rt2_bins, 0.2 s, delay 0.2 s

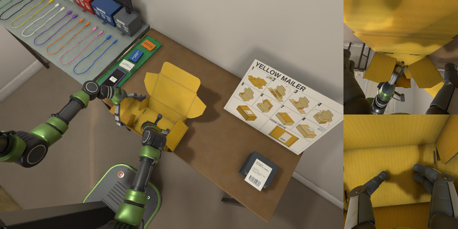R 492 -29 823, 45 -4 -89, 5 -100 7, 56, tips 0 -37 145, 12 35 146, -12 36 147. L 479 141 831, 0 -72 -70, 100 -1 0, 126, tips 0 99 129, 12 -100 130, -12 -99 131. Base. Camera 291 -267 1757, 29 24 -93, 59 -80 -2

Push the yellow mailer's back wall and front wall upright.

0 128 128 128 128 128 128 119 128 128 128 128 128 128 128 128 128 130 117 120 128 128 128 0 128 125 130 128 130 130 128 130 130 128 128 128
